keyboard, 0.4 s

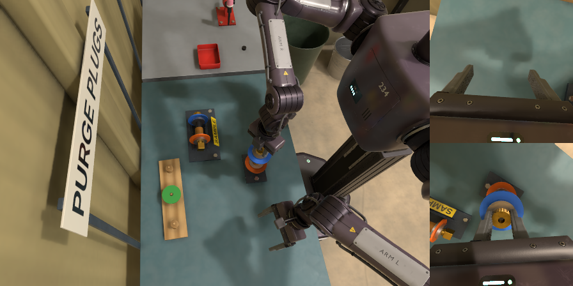R 168 851 408, 0 100 0, 66 0 -75, 29. L 179 905 150, -48 87 -13, -26 0 97, 95. Base. Camera 1819, 1 89 45, 100 -1 0

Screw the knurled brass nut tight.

R> a1 e12 x29
